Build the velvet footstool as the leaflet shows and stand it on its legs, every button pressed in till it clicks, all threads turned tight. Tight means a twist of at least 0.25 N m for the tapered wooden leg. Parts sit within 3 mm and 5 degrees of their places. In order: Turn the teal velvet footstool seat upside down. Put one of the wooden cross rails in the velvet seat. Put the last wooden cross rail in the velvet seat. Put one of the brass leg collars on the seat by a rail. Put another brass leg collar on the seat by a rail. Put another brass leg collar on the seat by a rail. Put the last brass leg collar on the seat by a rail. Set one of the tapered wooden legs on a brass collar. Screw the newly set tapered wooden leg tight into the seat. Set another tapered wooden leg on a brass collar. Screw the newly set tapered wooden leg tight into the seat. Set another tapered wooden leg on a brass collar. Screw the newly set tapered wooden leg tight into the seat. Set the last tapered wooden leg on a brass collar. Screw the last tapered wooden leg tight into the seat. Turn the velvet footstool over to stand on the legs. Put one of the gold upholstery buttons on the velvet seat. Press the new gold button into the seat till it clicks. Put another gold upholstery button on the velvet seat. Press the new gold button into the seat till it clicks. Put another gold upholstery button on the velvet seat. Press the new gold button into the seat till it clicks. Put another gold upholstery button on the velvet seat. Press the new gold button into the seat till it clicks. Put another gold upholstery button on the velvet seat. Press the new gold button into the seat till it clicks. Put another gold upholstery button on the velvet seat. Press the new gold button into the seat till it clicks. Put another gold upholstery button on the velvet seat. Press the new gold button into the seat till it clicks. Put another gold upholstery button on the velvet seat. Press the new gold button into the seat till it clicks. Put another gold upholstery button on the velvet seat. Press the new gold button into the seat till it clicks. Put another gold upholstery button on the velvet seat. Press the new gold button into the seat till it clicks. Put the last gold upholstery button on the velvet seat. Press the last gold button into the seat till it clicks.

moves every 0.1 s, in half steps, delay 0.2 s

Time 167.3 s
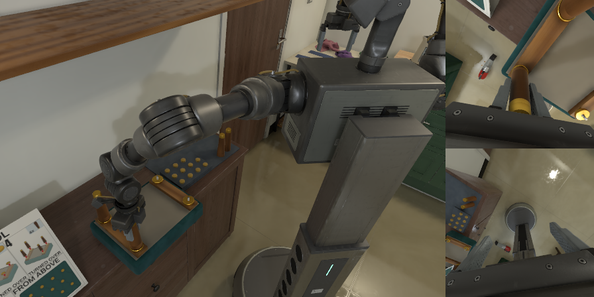C540 R614601526500600500599500515110e674516495 L446702381500600500534500594033e484584366

L502500500500618500500
L502500500500618500500
L502500500500616498500
L500500500498616498500e478484530
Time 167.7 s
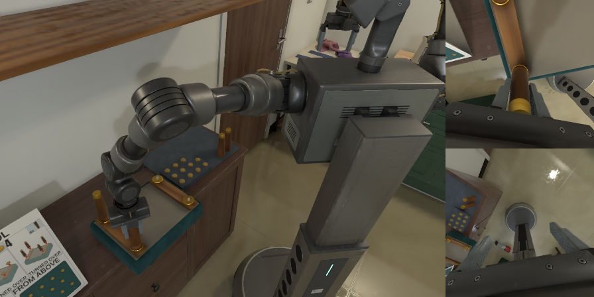C540 R614601526500600500599500515110e674516495 L447702381500600500593500537033e479579372

L500500500498618500500
L500500500500618500500
L500500500500618498500
L500500500500618500500
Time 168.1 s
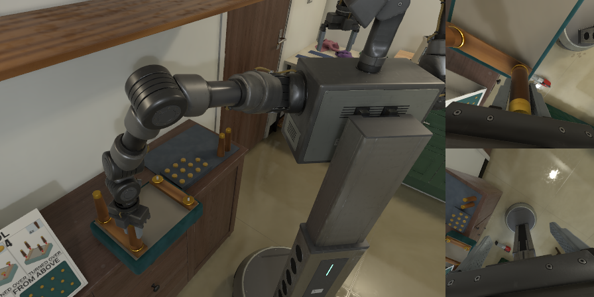C540 R614601526500600500599500515110e674515495 L447702381500600500590500457033e475576377

L500500500500616500500
L500500500500618500500
L500500500500618500500
L500498500500618500500
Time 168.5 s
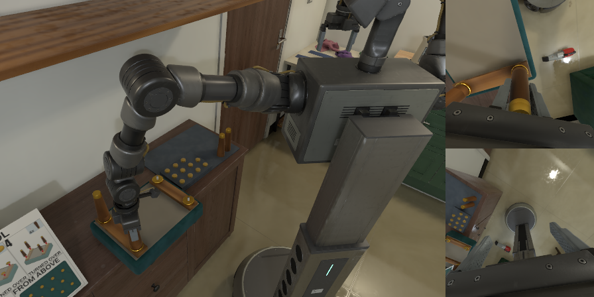C540 R614601526500600500599500515110e674515495 L447702381500600500529500404033e470573385

L500498500500618500500e482498531
L500498500500616500500
L500498500500618500500
L500498500500618500500
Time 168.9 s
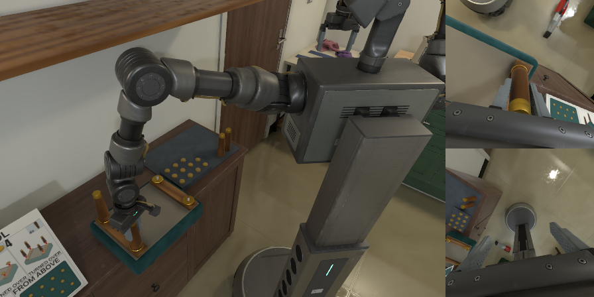C540 R613601526500600500599500515110e674515495 L447702381500600500450500414033e466573392

L500498500500616500500
L500498500500616500500e486504528
L500498500500618500500
L502498502500610500511
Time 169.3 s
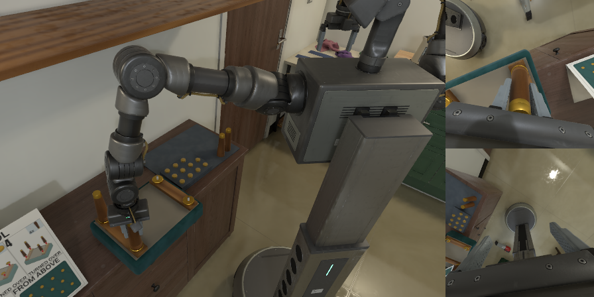C540 R613601526500600500599500515110e674515495 L447702381500600500402500479033e462574399

L502498500500570500500
L502498500500528500500
hold
L502500500500492500500
